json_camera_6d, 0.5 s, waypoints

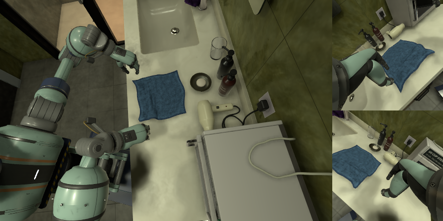R -102 89 631, 3 21 98, 94 -35 4, 21, tips 15 22 124, 15 71 125, 6 44 75, -10 40 66. L -162 -183 772, 10 37 92, -99 -9 14, 18, tips 15 -24 125, 16 -69 126, 6 -44 75, -10 -40 66. Camera 774, -11 -32 -94
{"right": {"position": [-0.102, 0.089, 0.631], "rotation": [-0.347, -0.915, 0.207, 0.937, -0.346, 0.042], "gripper": 0.021, "thumb": [0.015, 0.022, 0.124], "index": [0.015, 0.071, 0.125], "middle": [0.006, 0.044, 0.075], "ring": [-0.010, 0.040, 0.066]}, "left": {"position": [-0.162, -0.183, 0.772], "rotation": [-0.135, 0.923, -0.360, -0.986, -0.090, 0.141], "gripper": 0.018, "thumb": [0.015, -0.024, 0.125], "index": [0.016, -0.069, 0.126], "middle": [0.006, -0.044, 0.075], "ring": [-0.010, -0.040, 0.066]}}

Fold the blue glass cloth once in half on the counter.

{"right": {"position": [-0.117, 0.014, 0.750], "rotation": [-0.649, -0.756, 0.088, 0.760, -0.636, 0.137], "gripper": 0.015, "thumb": [0.015, 0.025, 0.124], "index": [0.016, 0.069, 0.125], "middle": [0.006, 0.044, 0.074], "ring": [-0.009, 0.040, 0.066]}, "left": {"position": [-0.161, -0.172, 0.832], "rotation": [-0.090, 0.914, -0.395, -0.991, -0.045, 0.122], "gripper": 0.015, "thumb": [0.015, -0.026, 0.125], "index": [0.016, -0.067, 0.126], "middle": [0.006, -0.044, 0.074], "ring": [-0.009, -0.040, 0.066]}}
